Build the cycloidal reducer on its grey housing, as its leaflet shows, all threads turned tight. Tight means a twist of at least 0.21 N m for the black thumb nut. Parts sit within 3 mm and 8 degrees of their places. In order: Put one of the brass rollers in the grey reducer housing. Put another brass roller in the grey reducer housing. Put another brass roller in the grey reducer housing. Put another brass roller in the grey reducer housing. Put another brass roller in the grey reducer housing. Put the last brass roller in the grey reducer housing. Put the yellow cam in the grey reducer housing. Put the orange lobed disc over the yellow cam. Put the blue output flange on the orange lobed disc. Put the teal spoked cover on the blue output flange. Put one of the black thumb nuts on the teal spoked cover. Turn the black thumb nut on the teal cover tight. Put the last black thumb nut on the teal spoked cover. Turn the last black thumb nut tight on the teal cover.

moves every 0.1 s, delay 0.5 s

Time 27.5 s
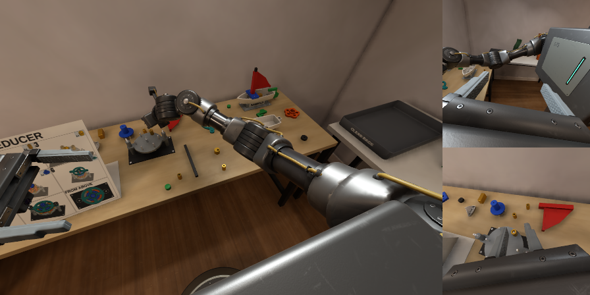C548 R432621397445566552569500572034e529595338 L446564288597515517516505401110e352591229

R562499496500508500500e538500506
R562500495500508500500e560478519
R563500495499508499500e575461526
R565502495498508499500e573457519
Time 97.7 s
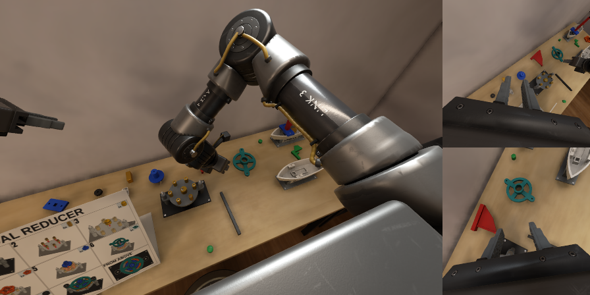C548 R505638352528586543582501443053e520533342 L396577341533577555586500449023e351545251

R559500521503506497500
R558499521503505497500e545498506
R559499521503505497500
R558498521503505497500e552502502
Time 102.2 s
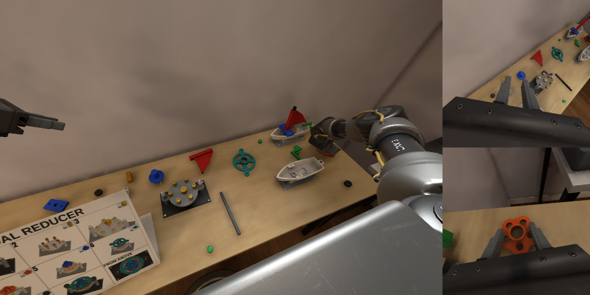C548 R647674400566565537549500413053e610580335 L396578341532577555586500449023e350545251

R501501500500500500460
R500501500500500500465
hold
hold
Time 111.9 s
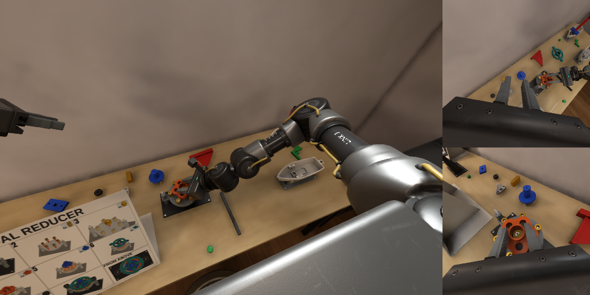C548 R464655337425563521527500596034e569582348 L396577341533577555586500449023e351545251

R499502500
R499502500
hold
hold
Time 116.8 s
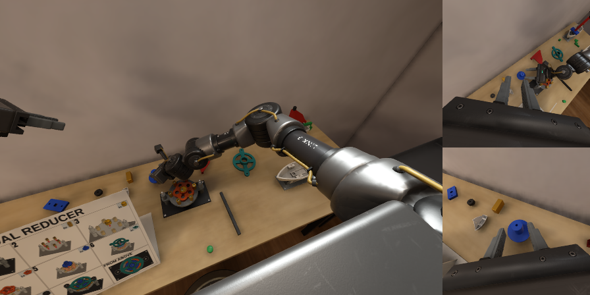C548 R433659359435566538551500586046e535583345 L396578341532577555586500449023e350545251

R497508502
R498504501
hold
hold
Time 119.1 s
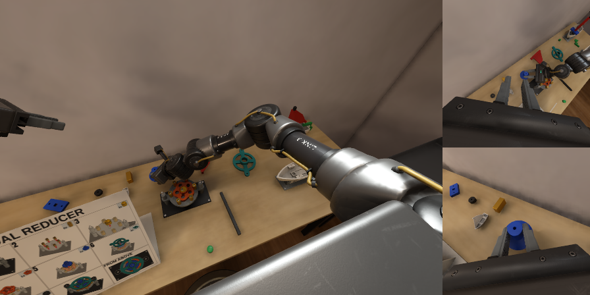C548 R433659358433565534545500589027e535584344 L396578341533577555586500449023e350545251

R543493471499484500500e544493503
R540507473499486500500
R532515479500489500500
R523516484500492500500
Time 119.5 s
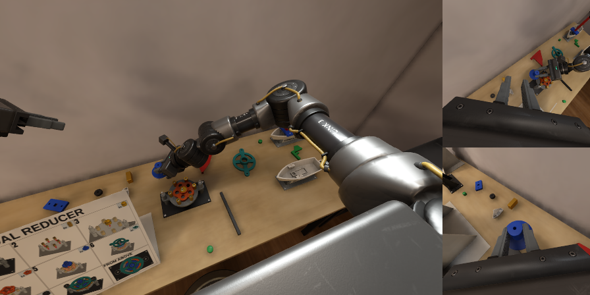C548 R443641350427565521527500596027e548570351 L396578341533577555586500449023e350545251

R512514491500495500500
R505512496
R501508500
R500505500
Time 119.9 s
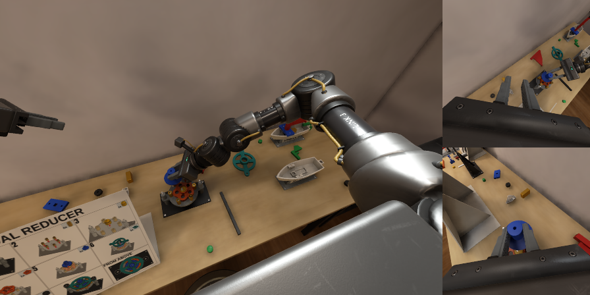C548 R458639340424565506508500600027e564565352 L396577341533577555586500449023e350545251

hold
R500501500
hold
hold
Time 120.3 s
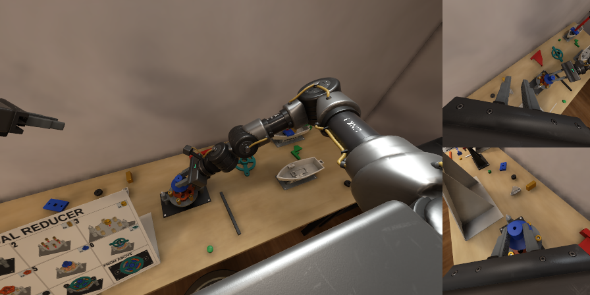C548 R463645337424565502502500600027e570569351 L396577341533577555586500449023e350545251

hold
R501503500
R501507500500500499500
R501511500
R500512500
R500511500
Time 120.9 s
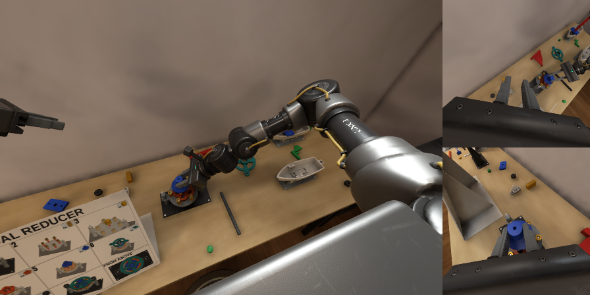C548 R463646337424565502502500600027e570571351 L396577341533577555586500449023e350545251

R500509500
R501506500
R500505499
R500505499
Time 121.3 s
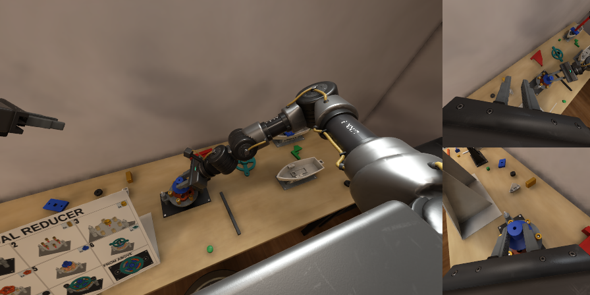C548 R463648337425566502502500600027e569572351 L396577341533577555586500449023e350545251

R500506500
R500505500
R500504500
hold
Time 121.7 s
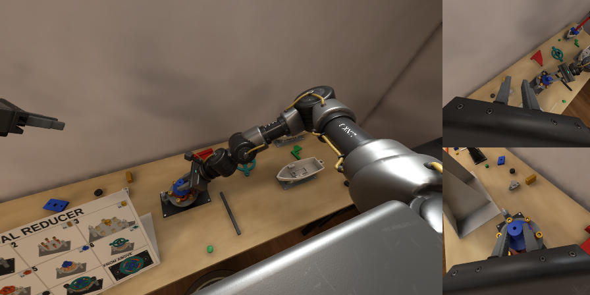C548 R463652337425566502502500600027e569575350 L396577341533577555586500449023e350545251

hold
R501501500500500500510
R501501500500500500508
hold
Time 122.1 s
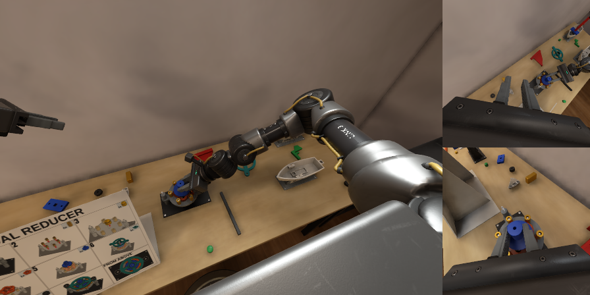C548 R463654337425566502502500600027e569576350 L396577341533577555586500449023e350545251

hold
hold
hold
R500491500500500500527
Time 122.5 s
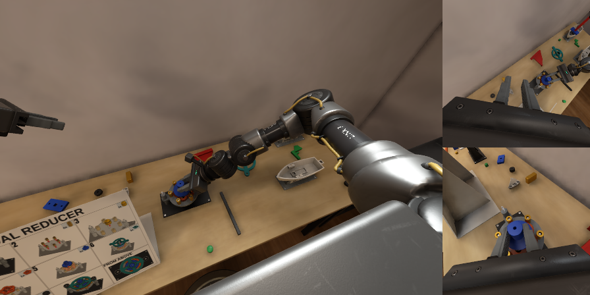C548 R463654337425566502502500600035e569577350 L396577341533577555586500449023e350545251

R500482501500501500500e499483504
R504469504500505500500e504475505
R510462507500510499500e510473504
R521458515500515499500e521471502
R532462522500518499500e530470500
R543472529499520499500e537474496
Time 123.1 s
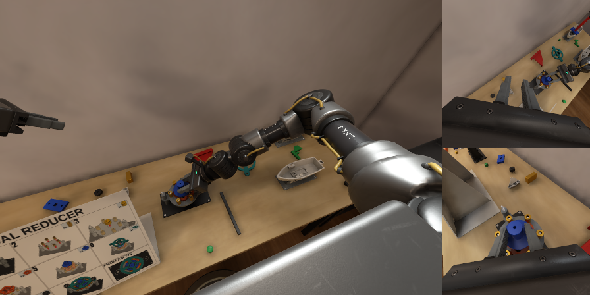C548 R463654336425566502502500600035e569577350 L396577341533577555586500449023e350545251

R549482532499520499500e542480493
R553491534499521499500e543486490
R553494535500521499500
R554498534500520499500
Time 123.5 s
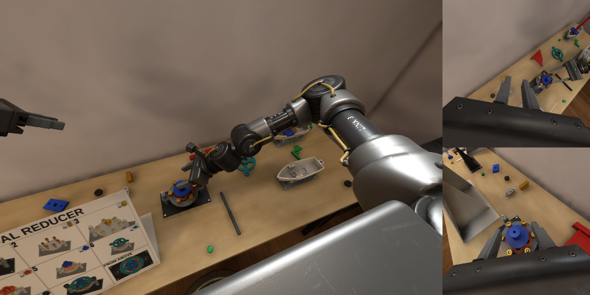C548 R467640339426566510514500599062e573566352 L396577341533577555586500449023e351545251

R553499534500520499500
R554503534499520499500
R554507534499521499500e531496485
R553515533499521499500e526502485
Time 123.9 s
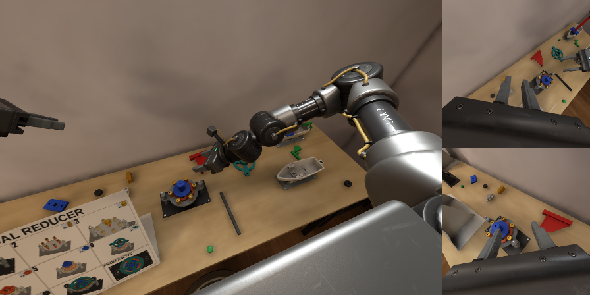C548 R484632351432567529539500592062e588558349 L396578341533577555586500449023e350545251

R549522531500520499500
R544533527499520498500
R538542523499520499500
R527548516499520499500
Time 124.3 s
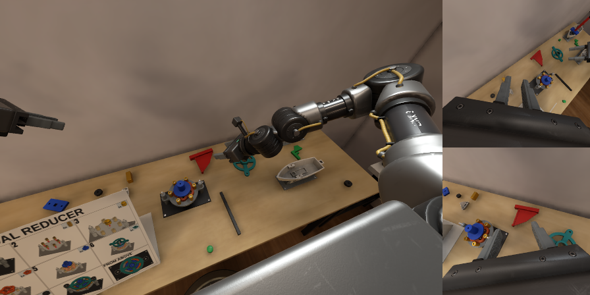C548 R505631364443568545562500578062e604557342 L396577341533577555586500449023e350545251

R519550510500518499500e484530505
R509543505500514499500
R504534502500510500500
R501523500500506500500
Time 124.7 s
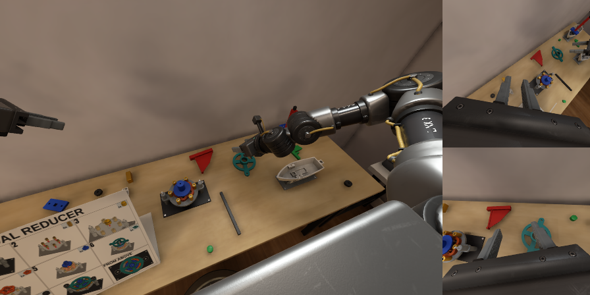C548 R525639375458570558581500558062e613560337 L396577341533577555586500449023e350545251

R501515499
R500508500
R500505500
hold
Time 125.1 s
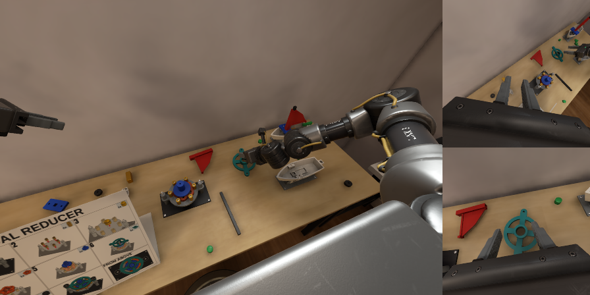C549 R533657380473571565592500538062e609570338 L396577341532577555586500449023e350545251

hold
hold
R499505502
R498510505
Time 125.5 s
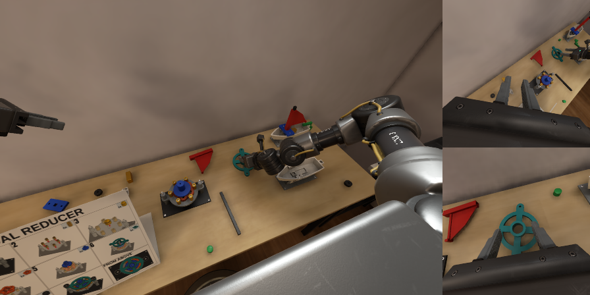C548 R534664380477571567594500533062e606575339 L396577341532577555586500449023e350545251

R497516507
R496518508
R497518508
R498515508
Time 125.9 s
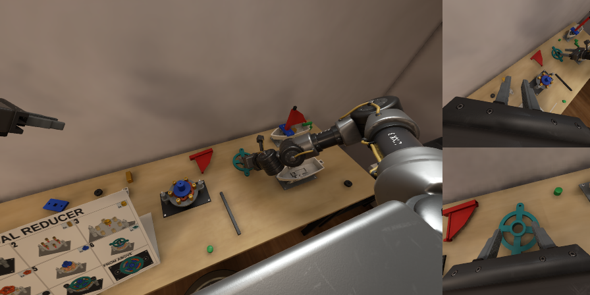C548 R534665380477571567594500533062e605575339 L396577341533577555586500449023e350545251

R498512506
R499508504
R499504502
hold
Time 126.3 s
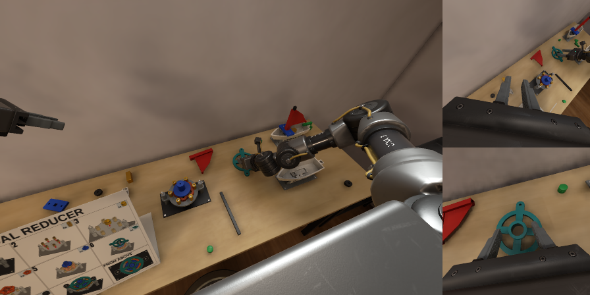C548 R532671383477571567594500533062e603579339 L396577341532577555586500449023e350545251

hold
hold
R500500499500500500460
R500500499500500500460
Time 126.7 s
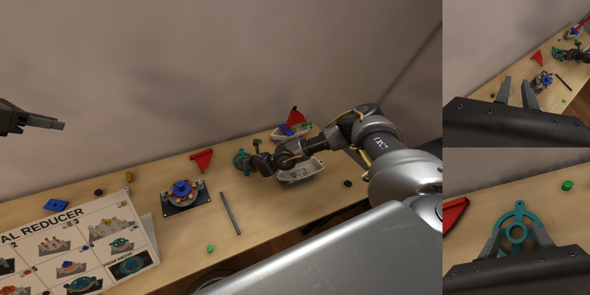C548 R532675385477571567594500533062e600582340 L396577341532577555586500449023e350545251

R500500500500500500460
R500500500500500500460
R500500500500500500490
R500500500500500500490
R500500500500500500490
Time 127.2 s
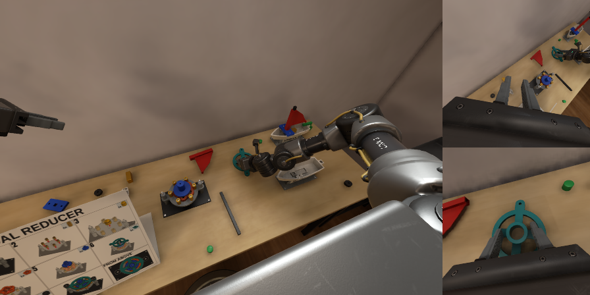C548 R532675385477571567594500533050e599582340 L396577341533577555586500449023e350545251

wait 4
R500492500e501492502
R499482499500498500500
R497470499500492500500
R494465496500485500500
R491462494500480500500e525477493
R488462492500478500500e525480491
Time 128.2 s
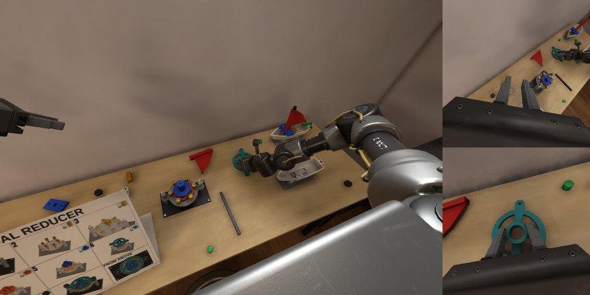C548 R532675385477571567594500533043e599582340 L396577341533577555586500449023e350545251

R484464489500478500500e520480493
R480466487500478501500e512478497
R475470484499478500500e504480501
R472473481499478500500e499483503
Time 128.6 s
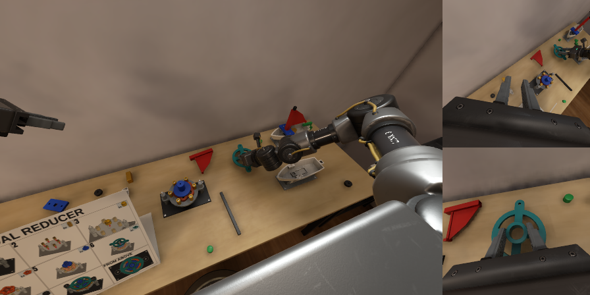C548 R530665384469571563589500545043e604575340 L396578341533577555586500449023e351545251

R470478479500478500500e494487505
R468482477500478500500e490490507
R467487477500478500500e486492509
R467490476500478500500e483494510
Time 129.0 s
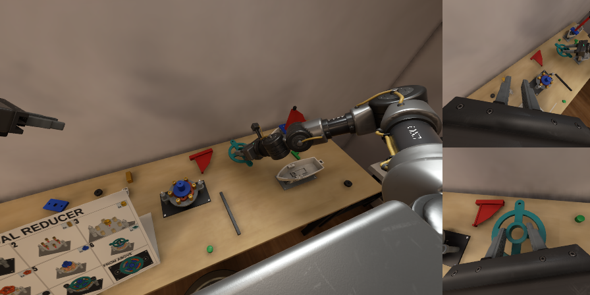C548 R524651380451571552573500569043e611567337 L396577341532577555586500449023e350545251

R466493475500478500500e480495511
R466495474500478500500e476495512
R466497475500479501500e474497512
R467499475499479500500
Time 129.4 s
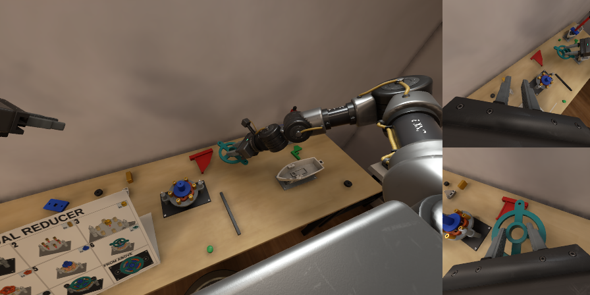C548 R512643372439571535550500587043e609562339 L396578341532577555586500449023e350545251

R467500474499478500500
R467499475500478500500
R467500474500478500500
R468499474500479500500
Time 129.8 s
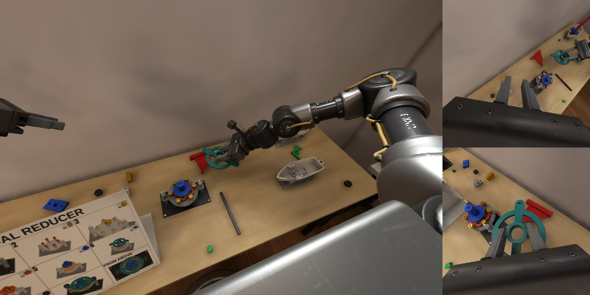C548 R499641363431571516523500597043e602560343 L396578341533577555586500449023e350545251

R468499474500479500500
R468499475500478500500e458494507
R468500475500478500500e455496506
R469499476500479500500e455496504
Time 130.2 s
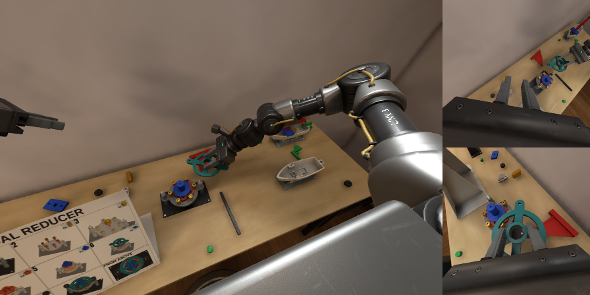C548 R486640353429571496494500600043e590559348 L396577341532577555586500449023e350545251

R473500477500482500500e458498503
R476499481500485501500
R486504488500491500500
R494507495
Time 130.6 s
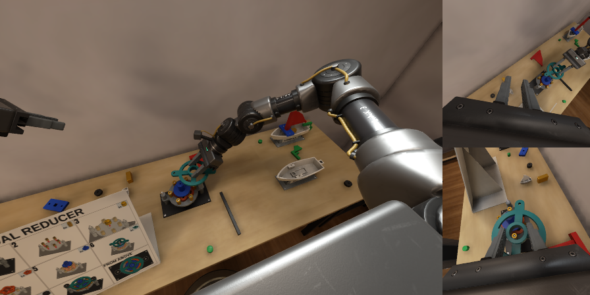C548 R473641344434571476466500594043e575559352 L396578341532577555586500449023e350545251

R500507500500500500500
R501505500
hold
R500501500
